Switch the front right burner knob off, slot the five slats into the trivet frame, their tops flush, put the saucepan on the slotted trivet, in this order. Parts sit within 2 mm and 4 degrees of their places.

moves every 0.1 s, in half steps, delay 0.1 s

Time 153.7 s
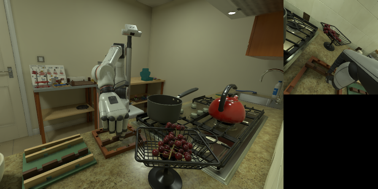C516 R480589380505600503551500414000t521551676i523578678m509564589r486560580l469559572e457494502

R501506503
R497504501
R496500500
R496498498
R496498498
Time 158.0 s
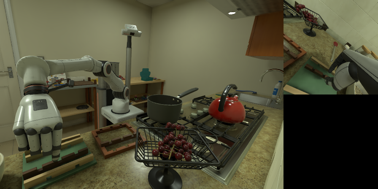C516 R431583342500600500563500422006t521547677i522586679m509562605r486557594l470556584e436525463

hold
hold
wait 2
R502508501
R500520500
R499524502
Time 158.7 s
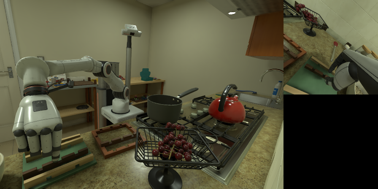C516 R431586342500600501563500422006t521547677i522586679m509562605r486557594l470556584e436525463

R499520502497500501500
R501518503
R501514503
R501508503
hold
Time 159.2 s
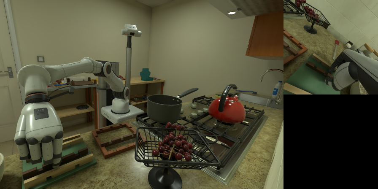C516 R431591342500600500563500422006t521547677i522586679m509562605r486557594l470556584e436525463

hold
Rt500503500i500496500
Rt500505500i500493500
Rt500505500
Rt500505500i501493500
Rt500504499i501494498
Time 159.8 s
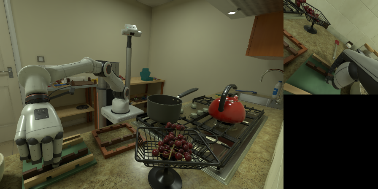C516 R431591342500600500563500422000t521551677i522581679m509562605r486557594l470556584e436525463

Rt501511496i502487495m500500496r500500496l500500497
Rt502519493i503481492m500499495l501500496
Rt502520493i504480492r500500496l501501496
Rt502520493m500500495r500500496l501501496
Rr500500496
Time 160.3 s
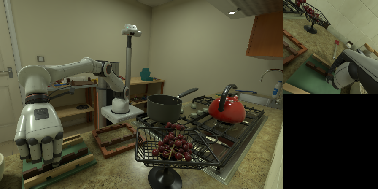C516 R431591342500600500563500422000t522552676i523579678m509561601r486557589l470556580e436525463

Rm500500496r500501496l500501497
Ri502480492m500500496r500501496l500501497
hold
R499494502m500500496r500501496l500501497
R499476502m500500496l500501497
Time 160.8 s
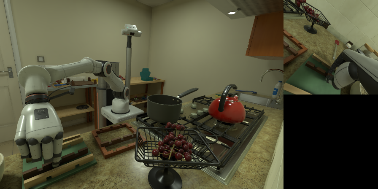C516 R431591342500600500563500423000t521552676i523579678m509562594r486558583l469558575e436525463

R502454505
R513436521m500501497r499502498l500501499
R525434538500502500500
R537456556502504501500
R544486568502506501500
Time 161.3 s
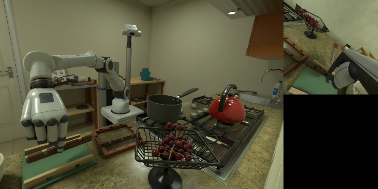C516 R436577349500600500562500421000t521552676i523579678m509563589r486560580l469560572e440515471

R550502579501506498500
R555502587501506498500
R560502591502506501500
R563504595502506501500
R561504594503506499500
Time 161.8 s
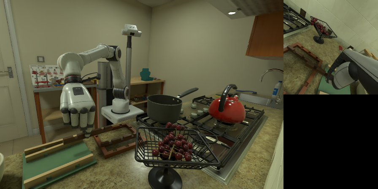C516 R450579369500600499557499418000t521552676i523579678m509563589r486560580l469560572e448500491

R560504596503508499500
R560506591503506499500
R556514585503506499500
R546524568
R525532538503502499500
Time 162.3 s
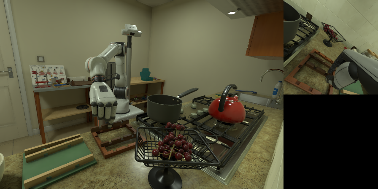C516 R467583395500600499551499414000t521552676i523579678m509563589r486560580l469560572e456490519

R507528514
R501514503
R500502500
hold
hold
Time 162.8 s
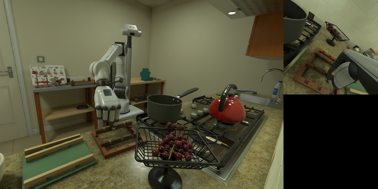C516 R468587397501600500551500414000t521552676i523579678m509563589r486560580l469560572e456490520

hold
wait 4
R500500500501502498500
R502502501502502496500
R502504501502502494500
R500504500
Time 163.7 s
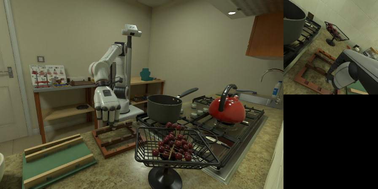C516 R468587397503600501550500414000t521552676i523579678m509563589r486560580l469560572e456490519

R500504500
R499504502
R499506502
R499508502t503520494m500501499r500501499
R499508502
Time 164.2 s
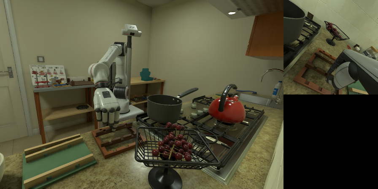C516 R468589397504600502550500413000t521552676i523579678m509564589r486560580l469560572e455490518

R500508500
R498504499
R496500498
R496498498
R496498498
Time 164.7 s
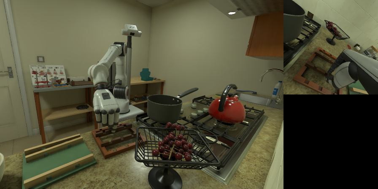C516 R467590396504600502550500413000t522552677i523579678m509564589r486561579l469560572e455491517

R498500499
R499502502497500503500
R501504503496500505500
R501504503
R501506503499500502500
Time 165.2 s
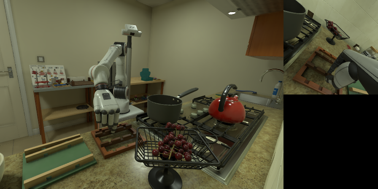C516 R467591396502600500550499413000t522552677i523579678m509564589r486561579l469560572e456490517

hold
R501504503
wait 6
R500502500t502510497i502490497
R500500500t500501500i500499500
Rt500499500i500501500
R501496503t500499500i500501500
R501480503t500498499i500502499
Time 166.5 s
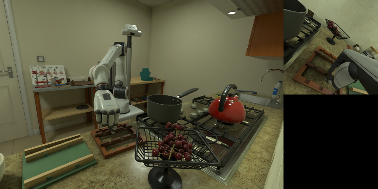C516 R467591396501600500550499413001t521550677i523581679m509564589r486561579l469560572e456490518

R499460497t500498500i499503500
R490442481t500495500i499506500m500498506r500500504l501497503
R484440461500498500500t500497500i499505500m500499506r500498505l500498504
R471462434500496500500m500498511r500497510l501497508
R460488412500496500500m499500506l500499505
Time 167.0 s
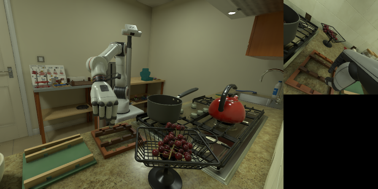C516 R464579388501600499551499414008t521546677i522587678m509562596r486558586l469557577e455491513

R457504405500494500500m499501506r500500505
R459504405500494500500i500499500m500500503r500500503l501500502
R459502405499496502500m500500503r500500503l501500502
R459500405497496501500m500500503l501500502
R457500405497496501500m500500503r500500502l500500502
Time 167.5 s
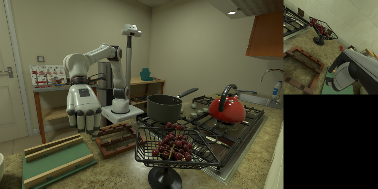C516 R453579364500600501555501417007t521546677i522587678m509562602r486558592l469556582e450499491

R460502408497496501500l500500502
R464504418496496500500
R467504426496496500500l501499501
R475510444
R485520468498498499500
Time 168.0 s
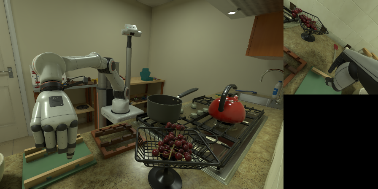C516 R443580340500600501559501419007t521546677i522587678m509562605r486558594l470555584e442519466

R493516486
R499506497497500501500
hold
hold
hold
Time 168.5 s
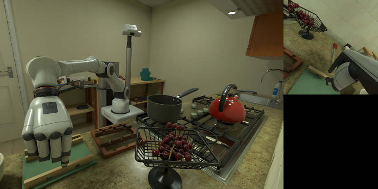C516 R442583337500600500559500419007t521546677i522586678m509562605r486558594l470555584e441526461

hold
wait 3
R499508502
R498520499
R500526500
R501522503
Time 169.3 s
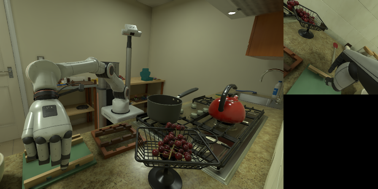C516 R441587337500600500559500419007t521546677i522586678m509562605r486558594l470555584e441526461

R500518504
R498514504
R499508502
hold
R501498503
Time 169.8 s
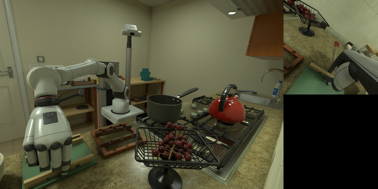C516 R441591337500600500559500419007t521546677i522586678m509562605r486558594l470555584e441526461

Rt500505500i501495500
hold
Rt500505500i501494500
Rt500504500i500495500
Rt500500499i500499500
Rt501507497i501493497m500500499r500500498l500501499
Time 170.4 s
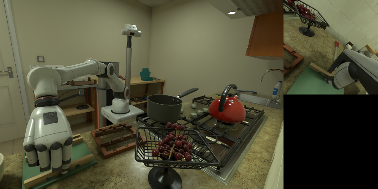C516 R441591337500600500559500419000t521550677i523581679m509562605r486558594l470555584e441526461

Rt501515495i502486494m500500495r500500496l501501496
Rt502520494i503481493r500500496
Rm500500495r500500496l501501496
Rt502518494m500500496r500500496l501501497
Rm500500496r500500496l501501497
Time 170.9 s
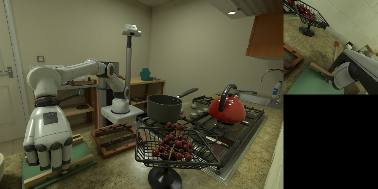C516 R441591337500600500559500419000t521552676i523580678m509562598r486557588l470557579e441526461

Ri503482493m500500496r500501496l500501497
Rm500500496r500501496l500500497
R500486504m500500496r500501496l500501497
R500466504m500500496r499501496l500501497
R502444505500504500500m500501496
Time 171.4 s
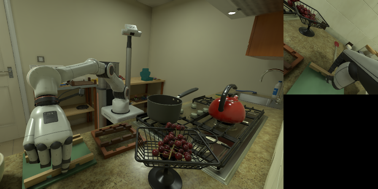C516 R442588337500600500559500419000t521552676i523580678m509563592r486559582l470558574e441526461

R505430513500512500500r499502498l500501498
R512438522500522500500
R515466532500530500500
R517494537500536500500
R518498540500538500500
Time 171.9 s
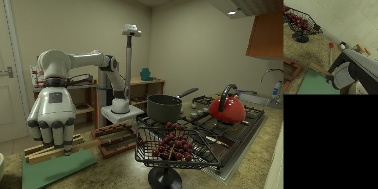C516 R444578342500600501543500410000t521552676i523580678m509564590r485560580l469559572e444516469

R520496541500536500500
R519496538499536502500
R521498539499538502500
R519496538500536500500
R521498539502536501500
